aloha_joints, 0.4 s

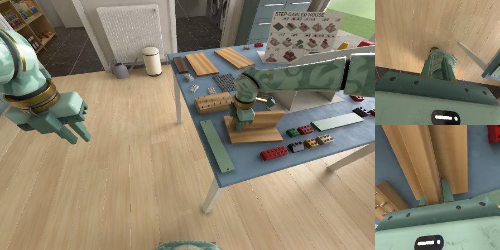R joints 112 30 -123 87 -106 79 -62, 564 -208 31, 2 -9 -100, -100 -7 -1, 22. L joints 119 68 -95 130 138 -114 115, 397 279 183, 1 0 -100, 25 -97 0, 22. Torso joints 233. Base. Head 0 50. Camera 186 0 482, 64 0 -77, 0 -100 0
[2.073, 1.187, -1.664, 2.272, 2.407, -1.990, 1.999, 0.20, 1.963, 0.520, -2.142, 1.519, -1.843, 1.377, -1.085, 0.20, 0.233, 0.000, 0.000, 0.000, -0.001, 0.874]

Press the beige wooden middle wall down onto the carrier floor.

[2.074, 1.180, -1.664, 2.264, 2.410, -1.992, 1.999, 0.20, 1.942, 0.513, -2.149, 1.501, -1.846, 1.367, -1.087, 0.20, 0.231, 0.000, 0.000, 0.000, -0.002, 0.874]
